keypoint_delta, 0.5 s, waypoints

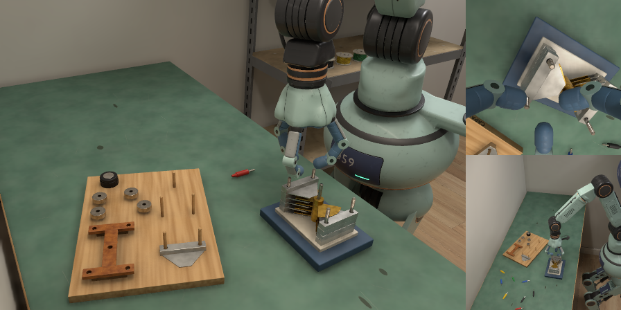R 131 386 607, 8 100 -4, 52 -8 -85, 33, tips 0 -26 133, 20 12 133, -20 12 132. Base. Camera 497, 2 52 86, 100 -3 0

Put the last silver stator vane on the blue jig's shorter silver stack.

R376507426500499501475502499t500501500i500500500m500500500 B500500500
